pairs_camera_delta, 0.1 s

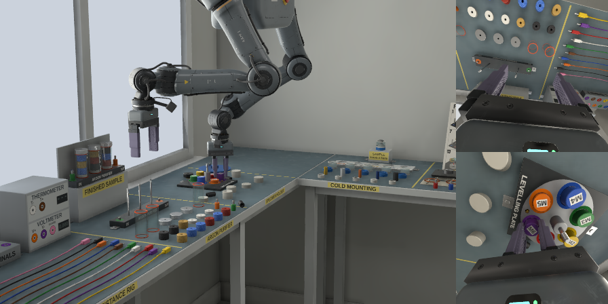R -28 82 2803, 1 98 19, -100 3 -9, 28. L -247 -6 2198, 1 98 19, -42 18 -89, 94. Base. Camera 662, -1 -98 -19

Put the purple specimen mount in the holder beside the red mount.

R: position x=+0 y=+7 z=+2 rotation rx=+0.0 ry=+0.0 rz=+0.1 grip=-28 | L: position x=+0 y=+0 z=+0 | base forward=+0 left=+0 turn_left=+0.0
